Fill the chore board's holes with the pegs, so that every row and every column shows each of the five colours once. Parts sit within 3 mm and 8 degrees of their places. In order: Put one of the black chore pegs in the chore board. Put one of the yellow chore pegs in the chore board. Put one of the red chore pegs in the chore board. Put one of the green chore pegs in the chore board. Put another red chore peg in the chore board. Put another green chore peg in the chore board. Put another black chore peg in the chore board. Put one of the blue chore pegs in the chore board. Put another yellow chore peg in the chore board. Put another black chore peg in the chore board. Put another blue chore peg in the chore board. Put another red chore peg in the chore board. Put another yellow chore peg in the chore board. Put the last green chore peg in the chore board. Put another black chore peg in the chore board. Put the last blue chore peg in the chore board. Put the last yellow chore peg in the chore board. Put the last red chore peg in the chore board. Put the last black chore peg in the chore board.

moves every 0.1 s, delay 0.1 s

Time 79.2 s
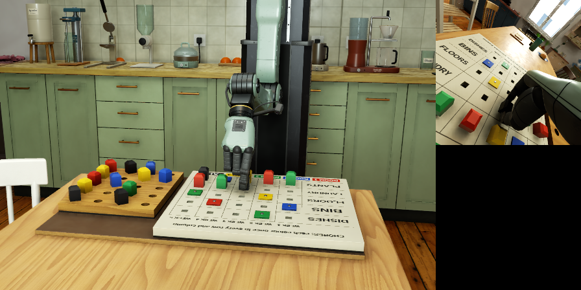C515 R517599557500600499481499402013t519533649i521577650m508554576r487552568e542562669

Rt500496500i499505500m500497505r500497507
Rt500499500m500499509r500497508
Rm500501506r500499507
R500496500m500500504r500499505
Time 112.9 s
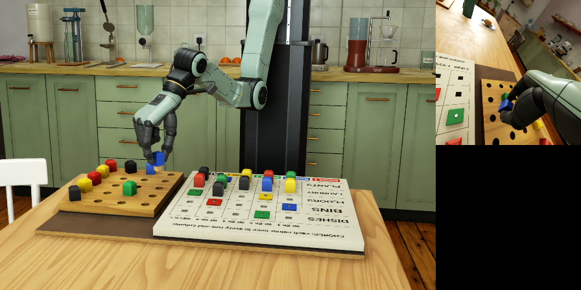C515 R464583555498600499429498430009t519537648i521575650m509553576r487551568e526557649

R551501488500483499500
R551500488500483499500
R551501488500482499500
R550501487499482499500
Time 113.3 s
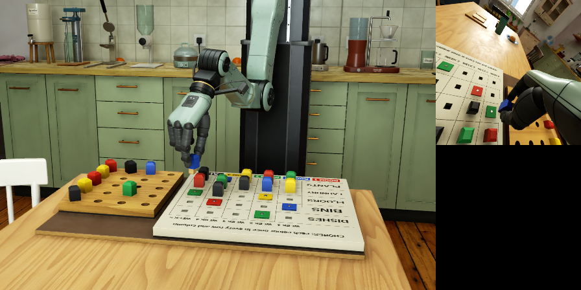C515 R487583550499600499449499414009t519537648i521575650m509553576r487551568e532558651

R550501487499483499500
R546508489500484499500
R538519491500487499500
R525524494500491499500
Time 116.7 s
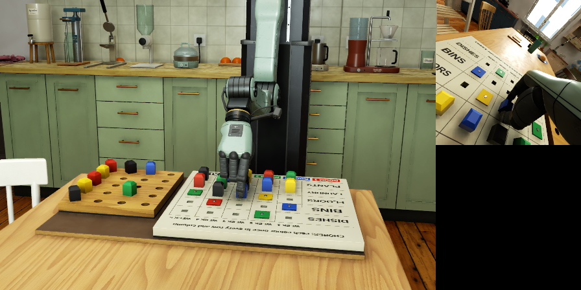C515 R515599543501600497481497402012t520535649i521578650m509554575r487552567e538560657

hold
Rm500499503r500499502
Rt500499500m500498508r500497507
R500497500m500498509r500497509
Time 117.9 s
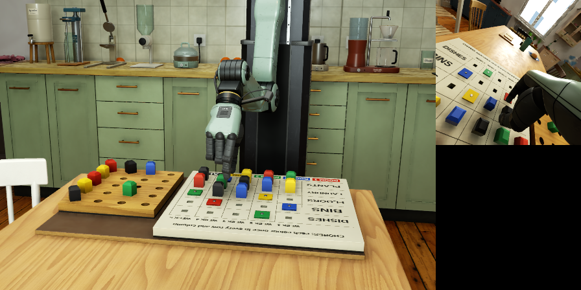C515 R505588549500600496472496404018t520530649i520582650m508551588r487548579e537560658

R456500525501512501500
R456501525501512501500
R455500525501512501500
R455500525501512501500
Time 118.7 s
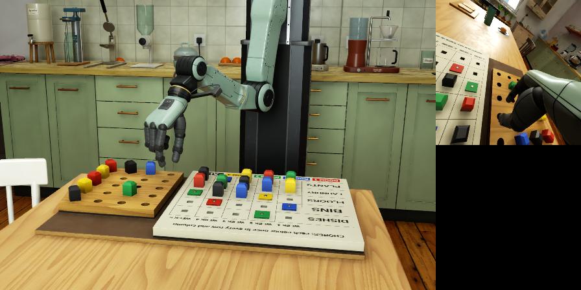C515 R465588571500600497439498421018t520530649i520582650m508552590r487548579e532560662

R455500525501512501500
R456500525501512501500
R456500524501512501500
R456501524501512501500
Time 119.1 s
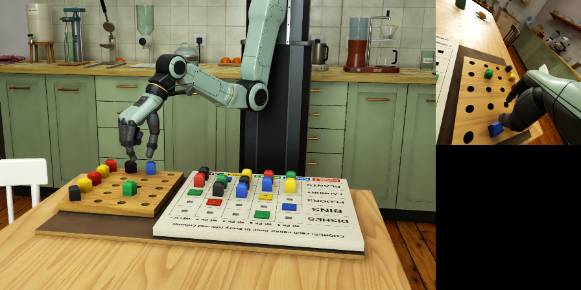C515 R445588583500600498425498434018t520530649i520582650m508552590r487548579e526559661

R457501524501512501500
R465504520501510501500
R477506513500506501500
R488506506500503501500
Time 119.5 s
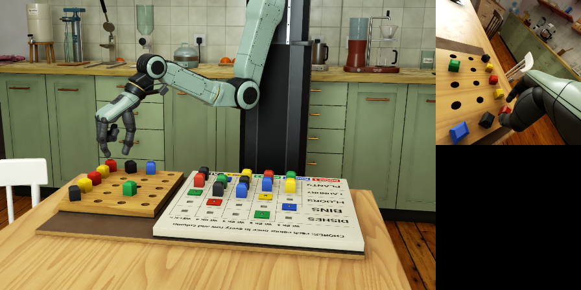C515 R427589593499600499415499448018t520530649i520582650m508552590r487548580e519557659

R496503502
hold
hold
hold
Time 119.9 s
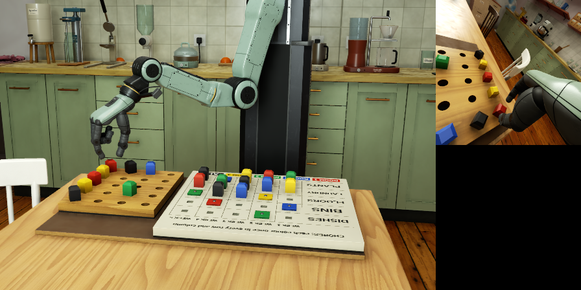C515 R424591595499600499413498450018t520530649i520582650m508552590r487548580e518557660

R500508500
R500516499
R500519499
R500517500
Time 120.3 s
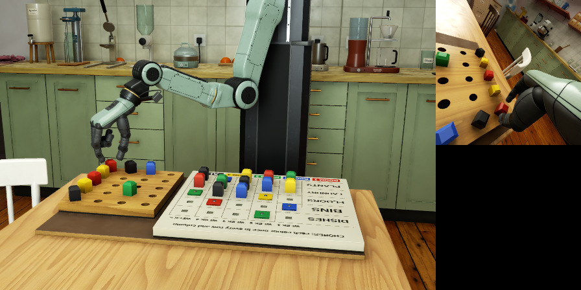C515 R424594595499600499414498450018t520530649i520582650m508552590r487548580e519557660

R501511501
hold
R500500500
hold
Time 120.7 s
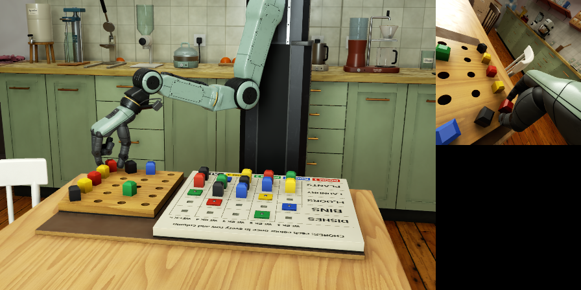C515 R424599595498600499414498450018t520530649i520582650m508552590r487548580e520558661

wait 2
Rt499503500i500496500
Rt499505500i500495500
Rt500505500i501495500
Rt500504500i501495500
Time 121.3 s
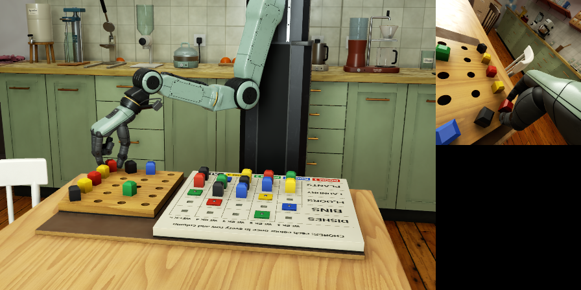C515 R424599595498600499414498450013t519534649i520578650m508552590r487548580e520558661

Rt500504500i500495500
Rt500502499i500497499
Rt501508497i501492497m500500497r500500497
Rt501514496i502486495m500499496r500500496
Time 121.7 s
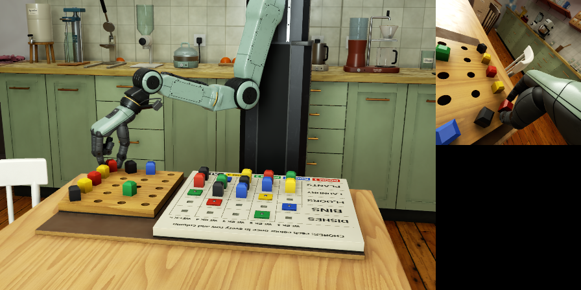C515 R424599595498600499414498450010t519535649i521576650m508552590r487548579e520558661

R500497500t501515496m500500496
R500492500m500500496r500500497
R500485500t502514496i502487496m500500496r500500497
R500477500m500500496r500500497
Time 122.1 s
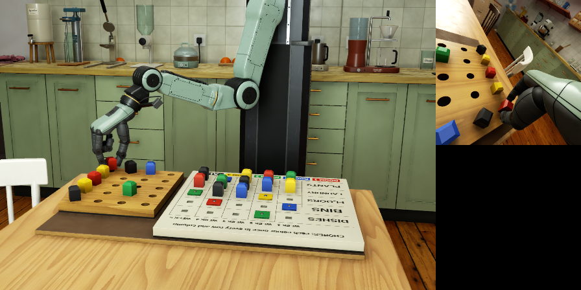C515 R424597595498600499414498450009t519536648i521575650m508553584r487548575e520558660

R508471496500499500500m500500496r500501497
R522469489500496499500m500500496r500501497
R535476484501493499500
R544489480501491500500m500500497r500501497
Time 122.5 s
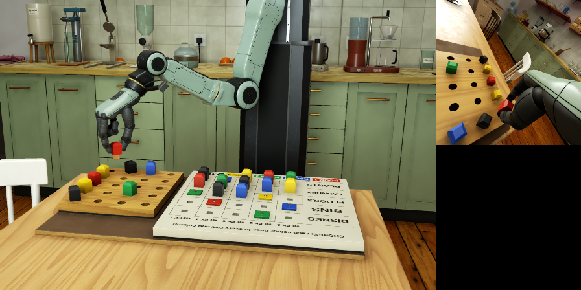C515 R430584591498600499416498446009t519536648i521575650m508553579r487549571e519558659

R548498478500490500500
R548501477500489499500m500501498r500501498
R548501477500490499500
R548500477500490499500m500501499r499501499
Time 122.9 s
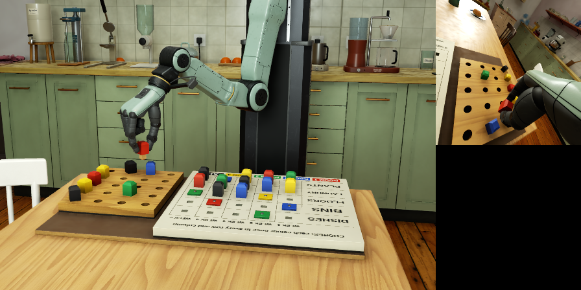C515 R451583582498600499425498434009t519536648i521575650m508553576r487550568e527559661

R548500478500490499500
R548501478500490499500
R548501478499490499500
R548500478499490499500
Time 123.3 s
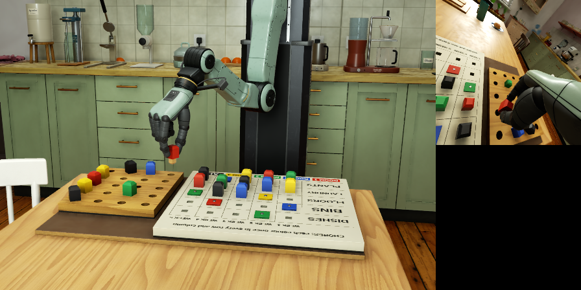C515 R472583572498600499435499424009t519536648i521575650m508554576r486551567e534560663

R548500477500490499500
R548500477500490499500
R547500477499490499500
R547500478499490499500
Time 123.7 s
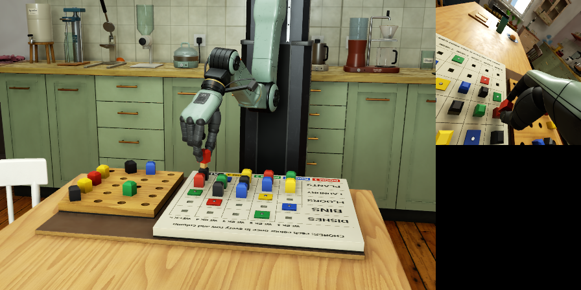C515 R494583562499600499447499415009t519536648i521575650m508554576r486551567e537561663

R548500478500490499500
R548500477500490499500
R547500477500490499500
R547500477500490499500
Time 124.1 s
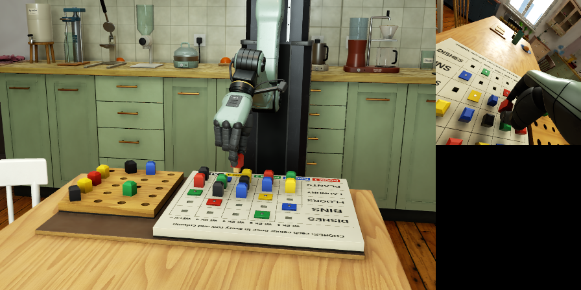C515 R515583552499600499461499408009t519536648i521575650m508554576r486551567e540560660

R548500477499490499500
R548501478499490499500
R543507480499491499500
R535519484500492499500
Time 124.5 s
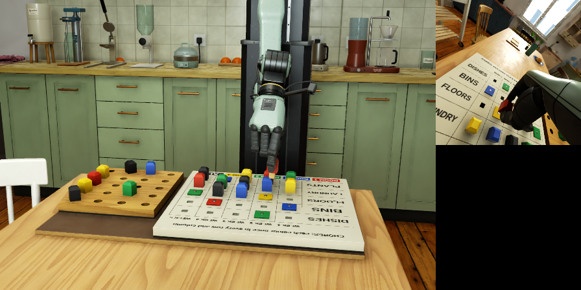C515 R536583542499600499475499403009t519536648i521575650m508554576r486551567e542559653

R523524489500495499500
R510521495
R501514499
R499507501
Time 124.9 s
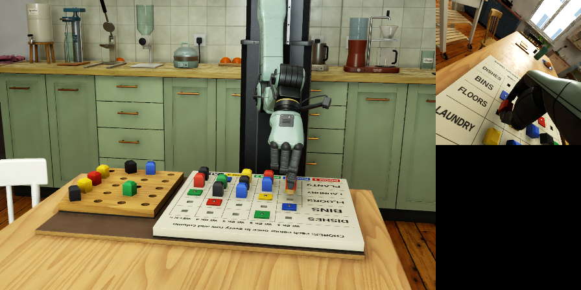C515 R544592538500600499481499402009t519536648i521575650m508554576r486551567e544559651

R499502500
R499501500
R499501500
R500501500
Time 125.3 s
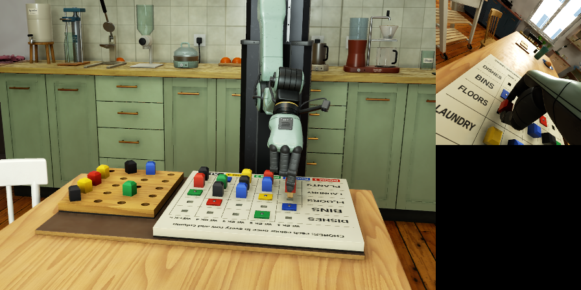C515 R544594538500600499481499402009t519536648i521575650m508554576r486551567e544559652

hold
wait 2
R500501500499499500500
R499502501
R499504501
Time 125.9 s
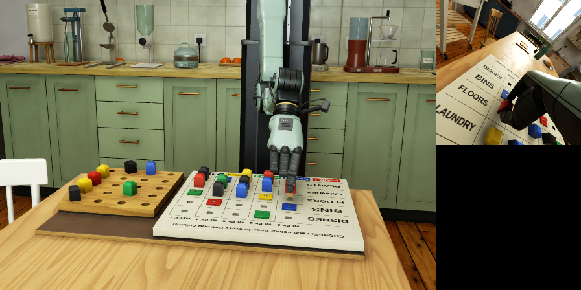C515 R544594538500600498481498402009t519536648i521575650m508554576r486551567e544559653

R500505500500500499500
R500506500
R500505500
R500505500
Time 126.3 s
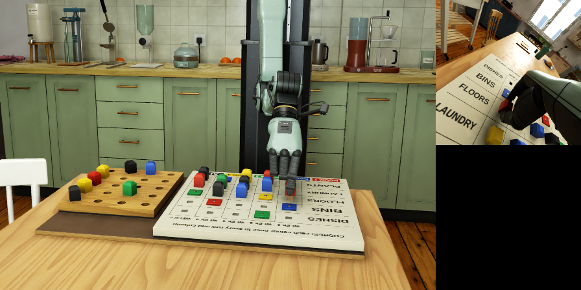C515 R544596538501600498481498402009t519536648i521575650m508554576r486551567e544559653

R500505500
R500505501
R500505501
R500503500
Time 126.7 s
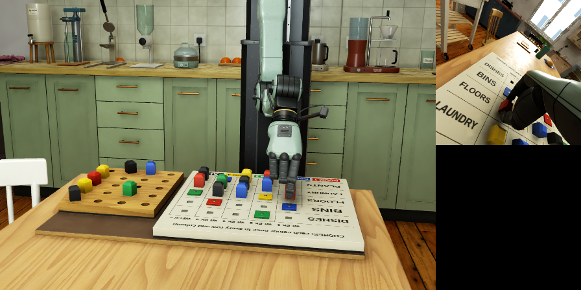C515 R544598538501600498481498402009t519536648i521575650m508554576r486551567e544559654

R500501500
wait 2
Rt501507498i501493498
Rt500501500i500499500
Rt500499500i500501500
hold
Rt500499500i500501500
Rt500499500
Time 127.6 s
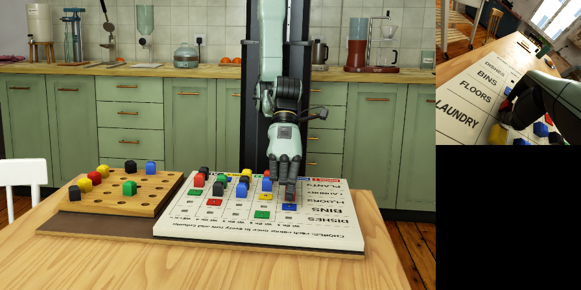C515 R544599538501600498481498402012t519534648i521577650m508554576r486551567e544560654

Rt500497500i499503500
hold
Rm500500502r500499502
Ri500502500m500499507r500499506
R500498500t501499500m500498509r501499506
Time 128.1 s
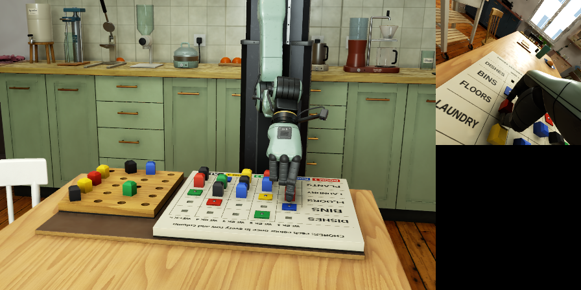C515 R544599538501600498481498402016t519532648i520580650m508554577r486551569e544560654

R500493500m500499508r501499507
R500486500m500501504r500499506
R500479500m500500503r500499505
R489477501m500500503r500499503
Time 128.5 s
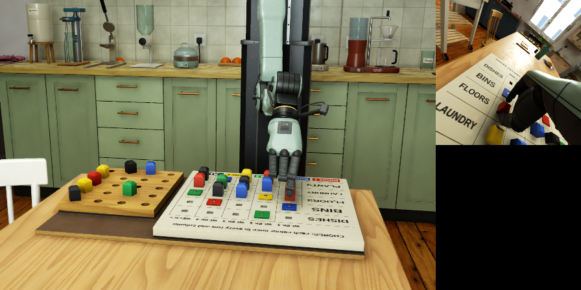C515 R544595538501600498481498402017t520531648i520582650m508553586r486549577e544559654

R470482503500502500500
R456489504500504500500m499500502
R450495504500504500500
R449499504500504500500
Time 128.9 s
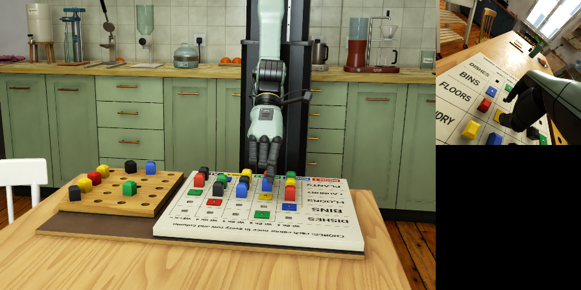C515 R530588540501600498478498403017t520531648i520582650m508552589r487548579e541559653

R449500505501504501500
R448500505501504501500
R449500505500504501500
R449500505500504501500
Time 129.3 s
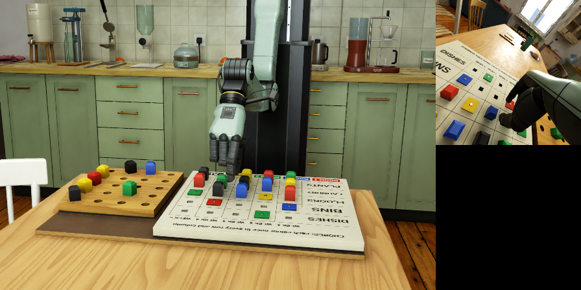C515 R507588542501600498472499404017t520531648i520582650m508552589r487548579e536558651

R449500505500504501500
R449500505500505501500
R449500505500505501500
R449500505500504501500
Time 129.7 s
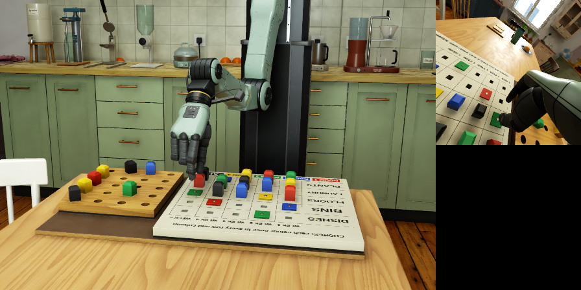C515 R484588544500600498466498406017t520531648i520582650m508552589r487548579e529557648

R449500505500504501500
R449499505500504500500
R449499504500504500500
R449500504500504501500
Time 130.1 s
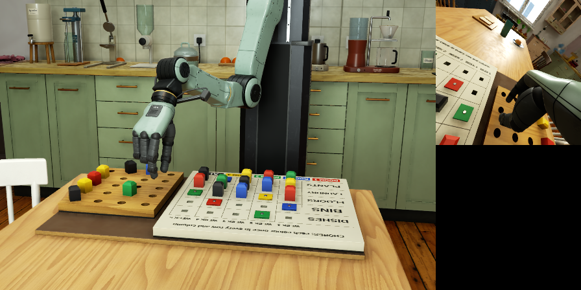C515 R461588547501600498460499408017t520531648i520582650m508552589r487548579e520554644

R449500505500504501500
R449499505500505501500
R449499505500505501500
R450500505500504501500
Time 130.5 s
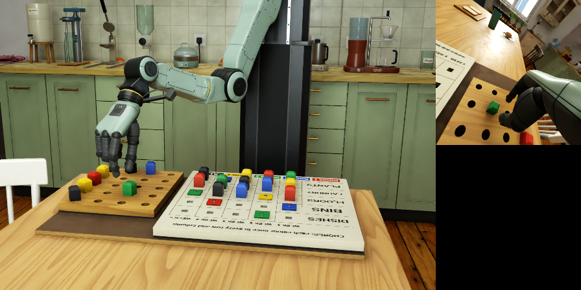C515 R438588549500600499454499411017t520531648i520582650m508552589r487548579e508548639

R451502505500504501500
R459504504500503501500
R473506503500502501500
R486505501
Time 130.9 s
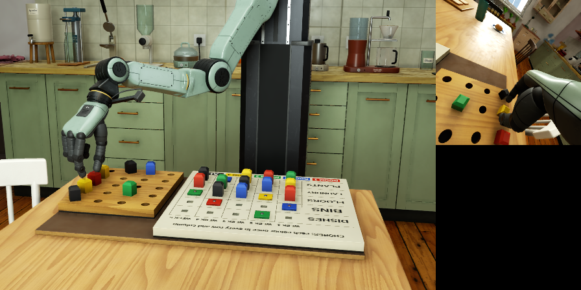C515 R418589551500600499450499413017t520531648i520582650m508552589r487548579e496540636

R496502500
hold
hold
hold
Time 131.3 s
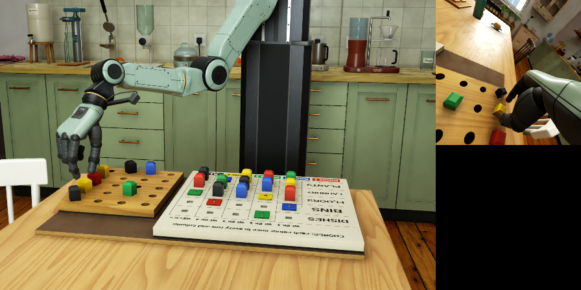C515 R416590551500600499450499414017t520531648i520582650m508552589r487548579e494539635

hold
R500508500
R500516499
R500520500
R500517500
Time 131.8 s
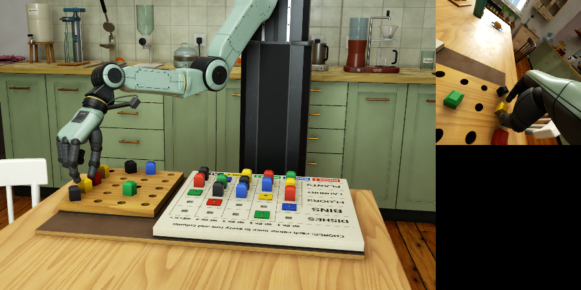C515 R416594551500600499450499414017t520531648i520582650m508552589r487548579e494539635

R500510500
R501503500
hold
hold
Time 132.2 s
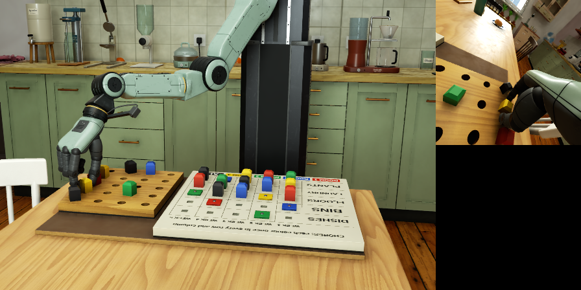C515 R416599551499600499450499414017t520531648i520582650m508552589r487548579e494539635

hold
Ri500499500
Rt500503500i500495500
hold
Rt500503501i500495500
Rt500503501i501495500
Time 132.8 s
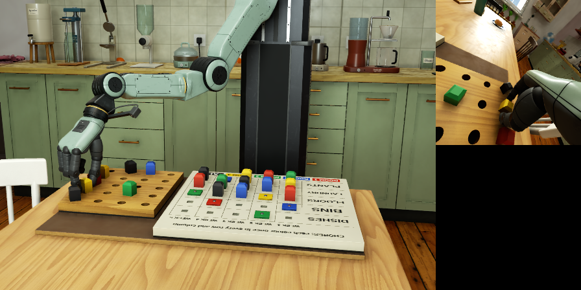C515 R416599551499600499450499414013t520533648i521578650m508552589r487548579e494539635

Rt500503500i501495500
Rt500501500i500498500
Rt500507498i500494498m500501499r500500499
Rt501512497i502488496m501500496r500500496
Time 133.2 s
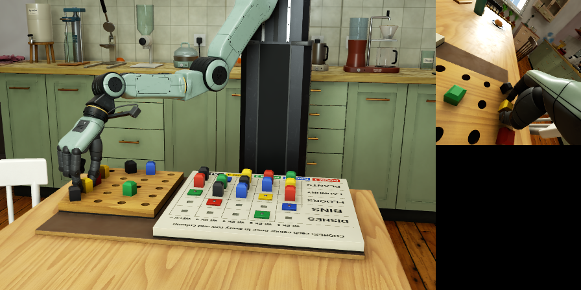C515 R416599551499600499450499414011t520534649i521576651m507552589r487548579e494539635

Rt501516496i502485495
R500499500t501515496m500500496r500500496
R500495500t501516496i502485496m500500496r500500497
R500489500m500500496r500500497
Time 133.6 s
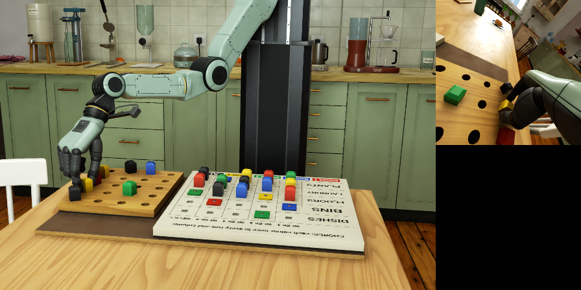C515 R416599551499600499450499414009t519536649i521574650m508552585r487548575e494539635

R500480500m500500496r500501497
R502473499
R514470496500498500500t502515496i502485495m500500496r500501497
R529472493500496500500
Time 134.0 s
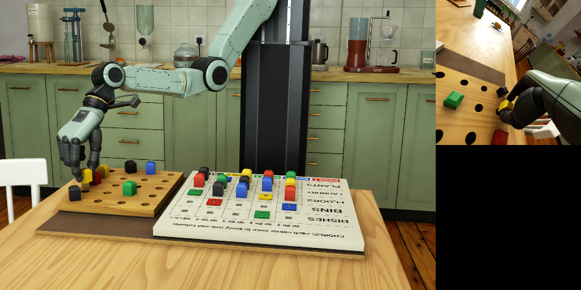C515 R417591551499600499450498414009t519536649i521575650m508553580r487549571e494539635

R540483490500494500500m500501497r500501497
R546495488501493499500
R548500487501493499500
R548501487500493499500m500501499r500502499
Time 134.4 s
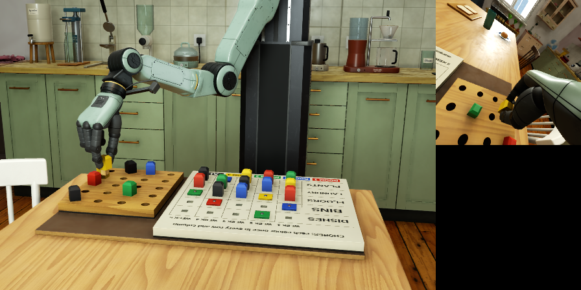C515 R433583547499600499457498410009t519536649i521574650m508553577r487550568e502544636

R549501488500493499500
R549500488500493499500
R548500488500493499500
R548501487500493499500
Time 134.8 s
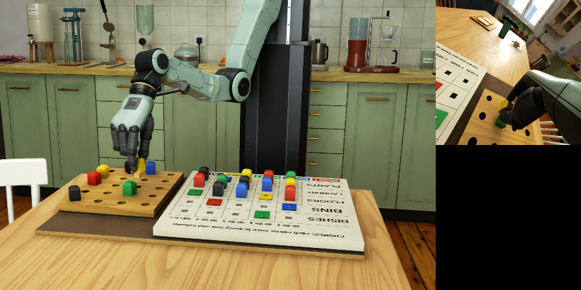C515 R454583541499600499466499406010t519536649i521574650m508554576r486552567e512548637

R548501487500492499500
R546503488500493500500
R539513490500494500500
R530523493500495499500
